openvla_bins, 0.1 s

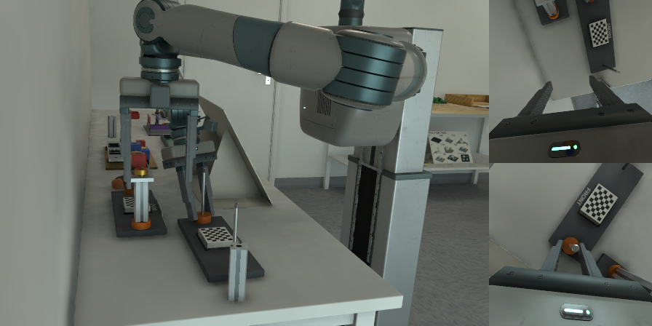R -103 119 1146, 19 98 -1, -70 14 -70, 41. L -152 19 852, -6 97 24, 98 1 19, 94. Base. Camera 427, 5 -97 -24

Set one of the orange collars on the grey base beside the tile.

128 128 128 128 128 128 111 128 128 128 128 128 128 187 128 128 128
